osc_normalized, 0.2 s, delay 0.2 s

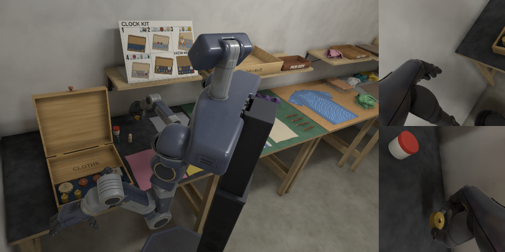R 551 -420 51, 7 -41 -91, 99 15 0, 16, tips 15 24 124, 15 66 125, 7 45 63, -10 43 56, -22 42 51. L 309 381 195, 0 0 -100, -91 -42 0, 96, tips 15 12 123, 21 -106 124, 4 -106 125, -13 -107 122, -28 -104 102. Base. Camera -90 742 996, 21 -78 -59, -92 -36 15

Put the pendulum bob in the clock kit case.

[-0.031, 0.022, 0.005, 0.000, 0.000, 0.000, 0.99, 0.000, 0.000, 0.000, 0.000, 0.000, 0.000, 0.000, 0.000, 0.000, 0.000, 0.000, 0.000, 0.000, 0.000, 0.000, 0.000, 0.000, 0.000, 0.000, 0.000, 0.000, -1.00, 0.000, 0.000, 0.000, 0.000, 0.000, 0.000, 0.000, 0.000, 0.000, 0.000, 0.000, 0.000, 0.000, 0.000, 0.000, 0.000, 0.000, 0.000]
